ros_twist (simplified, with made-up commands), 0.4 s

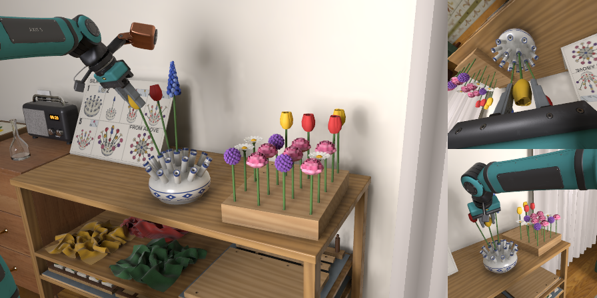R 160 488 284, 41 35 -84, -81 56 -17, 34. Base. Camera 740 -611 570, -28 90 -34, 96 28 -6

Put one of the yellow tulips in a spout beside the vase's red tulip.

twist: {linear: {x: 0.000, y: 0.000, z: 0.000}, angular: {x: 0.01, y: 0.00, z: 0.00}}
gripper: {position: 0.050}
cmd_vel: {linear: {x: 0.000, y: 0.000}, angular: {z: 0.000}}
